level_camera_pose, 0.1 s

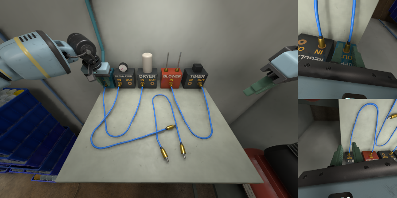R 315 194 226, -7 96 28, -97 0 -25, 25. L -236 322 439, 1 96 27, -100 1 2, 25. Base. Head 0 45. Camera 380, 0 71 70, 100 0 0
R579548307493596528403500475025 L441581360501596527400501502025 B500500500 E500500

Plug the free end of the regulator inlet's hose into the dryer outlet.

R569553306500596528400500497025 L439572352502596527400501506025
